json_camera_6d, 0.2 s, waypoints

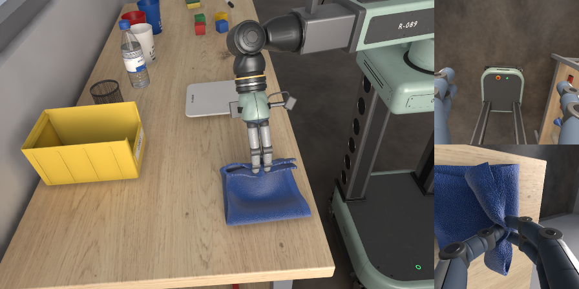R 86 41 674, 13 97 19, 5 18 -98, 0, tips 0 -11 144, 12 5 147, -12 5 147. L 703 89 386, 9 74 67, -100 9 4, 126, tips 0 75 145, 12 -74 147, -12 -74 147. Camera 1486, -9 -74 -67
{"right": {"position": [0.086, 0.041, 0.674], "rotation": [0.990, -0.141, 0.024, 0.050, 0.183, -0.982], "gripper": 0.000, "thumb": [0.000, -0.011, 0.144], "index": [0.012, 0.005, 0.147], "middle": [-0.012, 0.005, 0.147]}, "left": {"position": [0.703, 0.089, 0.386], "rotation": [0.031, 0.671, -0.741, -0.996, 0.087, 0.038], "gripper": 0.126, "thumb": [0.000, 0.075, 0.145], "index": [0.012, -0.074, 0.147], "middle": [-0.012, -0.074, 0.147]}}

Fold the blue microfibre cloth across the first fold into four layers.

{"right": {"position": [0.088, 0.043, 0.707], "rotation": [0.990, -0.138, 0.027, 0.049, 0.157, -0.986], "gripper": 0.000, "thumb": [0.000, 0.017, 0.127], "index": [0.012, -0.020, 0.133], "middle": [-0.012, -0.019, 0.133]}, "left": {"position": [0.703, 0.089, 0.386], "rotation": [0.031, 0.671, -0.741, -0.996, 0.086, 0.037], "gripper": 0.126, "thumb": [0.000, 0.075, 0.145], "index": [0.012, -0.074, 0.147], "middle": [-0.012, -0.074, 0.147]}}
